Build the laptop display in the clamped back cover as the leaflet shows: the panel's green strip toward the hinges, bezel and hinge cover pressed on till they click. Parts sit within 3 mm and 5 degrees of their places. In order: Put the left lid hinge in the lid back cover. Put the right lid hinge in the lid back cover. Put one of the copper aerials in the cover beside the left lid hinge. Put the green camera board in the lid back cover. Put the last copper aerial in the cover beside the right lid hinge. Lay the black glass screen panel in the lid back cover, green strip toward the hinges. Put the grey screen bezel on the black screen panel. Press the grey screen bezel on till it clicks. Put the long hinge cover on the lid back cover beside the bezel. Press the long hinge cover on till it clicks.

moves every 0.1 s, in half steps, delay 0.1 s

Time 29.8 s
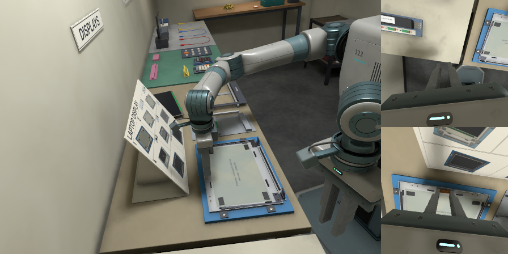C534 R503658412500600501493499600031e534597493 L563624329500600501464499593022e643553297

R515500371e544492356
R514504395e542490378
R510510427e535498409
R506514457
R504516479
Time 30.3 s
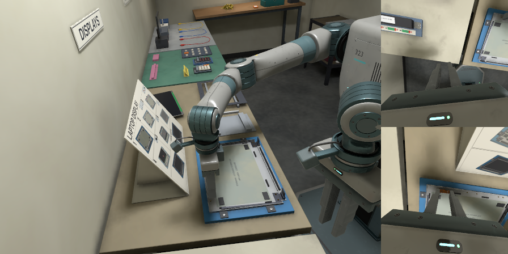C534 R505659390501600500494500600031e541595468 L563624329500600501464499593022e642552297

R503514492
R502510499
hold
R501500502
hold
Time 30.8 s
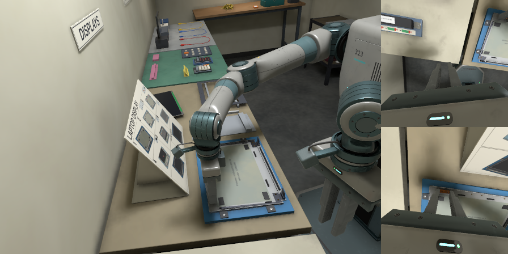C534 R505662388500600500494500600031e543596465 L563624330500600501465499593022e642552297

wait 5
R501498504
R502500506
R502502506
R502504506500502500500
R502508506
R501510504
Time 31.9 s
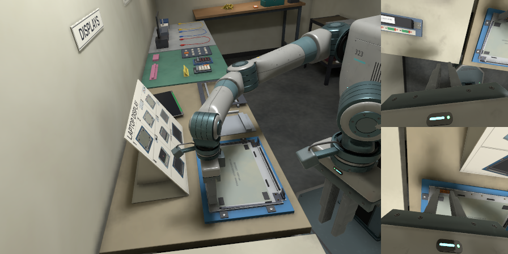C534 R505662388500600500494500600031e543596465 L563624330500600501464499593022e642552297

R501512504
hold
R503506503
hold
hold
